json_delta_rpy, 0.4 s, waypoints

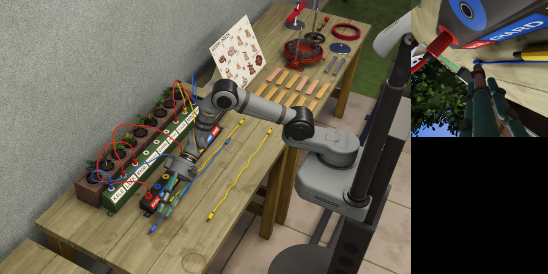R 541 432 48, -1 87 -50, 0 -50 -87, 28. Base. Camera -121 1398 1417, 35 -67 -66, -87 -49 3

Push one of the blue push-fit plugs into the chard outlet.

{"arm": {"position": {"x": 1.6, "y": 44.9, "z": -21.1}, "rotation": {"roll": 1.0, "pitch": 0.1, "yaw": -1.9}}, "base": {"forward": 0.0, "left": -0.1, "turn_left": 0.0}}
